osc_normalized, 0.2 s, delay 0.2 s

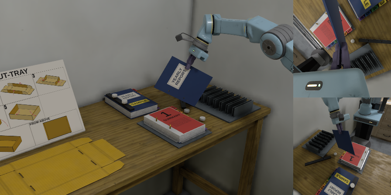R 782 49 1039, 20 44 -88, 90 -44 -2, 2. Base. Camera -179 1120 1531, 68 -60 -41, -65 -76 3

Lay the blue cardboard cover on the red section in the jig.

[-0.022, 0.074, -0.053, 0.192, 0.232, -0.221, 1.00, 0.000, 0.000, 0.000]
